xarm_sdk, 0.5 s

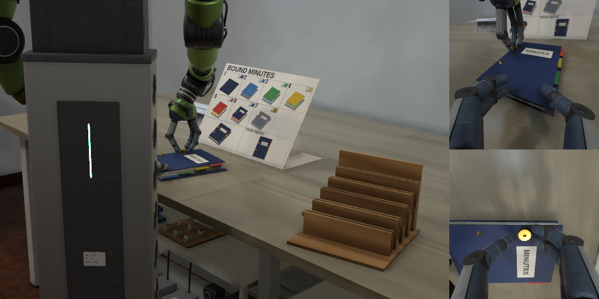R 476 -149 47, 1 -2 -100, 60 -80 2, 26, tips 0 -22 145, 12 21 147, -12 21 147. L 319 -78 42, 76 -51 -40, -60 -79 -15, 51, tips 0 35 145, 12 -33 147, -12 -33 147. Base. Camera -1341 -255 565, 96 -1 -28, -1 -100 2
right.set_servo_cartesian([476.0, -148.9, 47.2, 178.7, 0.0, 37.0])
right.set_gripper_position(178)
right.move_thumb(0.0, -22.4, 145.5)
right.move_index(11.5, 21.2, 146.9)
right.move_middle(-11.5, 21.2, 146.9)
left.set_servo_cartesian([318.9, -77.7, 42.4, -159.9, -64.8, -55.5])
left.set_gripper_position(342)
left.move_thumb(0.0, 35.1, 145.5)
left.move_index(11.5, -32.8, 146.7)
left.move_middle(-11.5, -32.7, 146.9)
base.move(0.0, 0.0, 0.0)

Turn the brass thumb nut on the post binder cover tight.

right.set_servo_cartesian([475.6, -148.9, 43.3, 178.7, -0.1, 37.1])
right.set_gripper_position(110)
right.move_thumb(0.0, -17.3, 145.5)
right.move_index(11.5, 15.2, 146.9)
right.move_middle(-11.5, 15.2, 146.9)
left.set_servo_cartesian([317.5, -74.9, 36.6, -158.1, -63.7, -57.1])
left.set_gripper_position(362)
left.move_thumb(0.0, 38.1, 146.4)
left.move_index(11.5, -32.9, 146.7)
left.move_middle(-11.5, -32.4, 146.9)
base.move(0.1, 0.1, 0.0)
